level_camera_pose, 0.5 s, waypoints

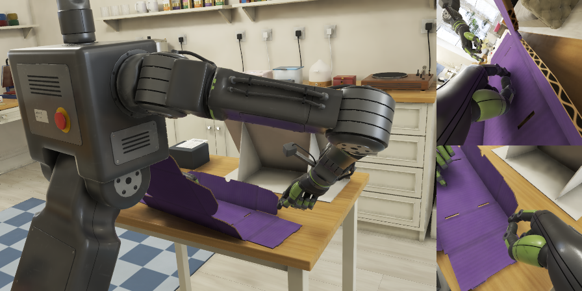R 137 490 954, -46 88 -10, 1 12 99, 0, tips 33 78 95, 29 110 121, 5 40 64, -10 38 58, -22 38 55. L -115 541 1137, 44 90 -1, -62 32 71, 0, tips 33 -78 95, 29 -110 121, 5 -40 64, -10 -38 59, -22 -37 54. Base. Camera 1335, -2 29 96, 100 8 0
R534623488454588490501512599000t500500500i500500500m500500500r500500500l500500500 L471635534544590499438532571000t500500500i500500500m500500500r500500500l500500500 B500500500

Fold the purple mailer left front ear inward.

R539624497430568479498528596000t500501500i499500500 L471637534542591500438529573000i502506502l500501500
